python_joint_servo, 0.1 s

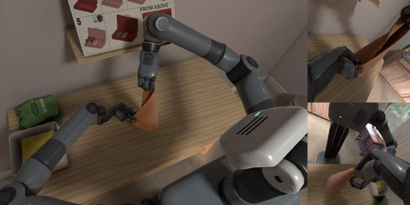R joints 77 45 -46 91 125 -105 -70, 493 -46 1158, -2 -2 -100, -80 61 0, 0, tips 15 38 125, 24 51 125, 6 52 126, -13 47 121. L joints 50 62 -62 104 132 -42 13, 481 23 979, -61 -67 -42, -78 58 22, 0, tips 17 -44 121, 24 -57 125, 6 -56 123, -13 -51 121. Torso joints 708. Base. Camera 66 227 1757, 48 -34 -81, -46 -88 10
right.servo_j([1.339, 0.777, -0.811, 1.589, 2.183, -1.824, -1.220])
right.gripper.move(0.000)
right.move_thumb(0.015, 0.038, 0.125)
right.move_index(0.024, 0.051, 0.125)
right.move_middle(0.006, 0.052, 0.126)
right.move_ring(-0.013, 0.047, 0.121)
left.servo_j([0.866, 1.078, -1.079, 1.817, 2.307, -0.732, 0.225])
left.gripper.move(0.000)
left.move_thumb(0.017, -0.044, 0.121)
left.move_index(0.024, -0.057, 0.125)
left.move_middle(0.006, -0.056, 0.123)
left.move_ring(-0.013, -0.051, 0.121)
torso.move(0.708)
base.move(0.000, 0.000, 0.000)

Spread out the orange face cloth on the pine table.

right.servo_j([1.337, 0.815, -0.826, 1.626, 2.187, -1.766, -1.168])
right.move_thumb(0.022, 0.079, 0.103)
right.move_index(0.022, 0.028, 0.114)
right.move_middle(0.006, 0.037, 0.119)
right.move_ring(-0.013, 0.048, 0.120)
left.servo_j([0.873, 1.102, -1.087, 1.844, 2.288, -0.712, 0.238])
left.move_thumb(0.022, -0.072, 0.106)
left.move_index(0.022, -0.035, 0.115)
left.move_middle(0.006, -0.048, 0.120)
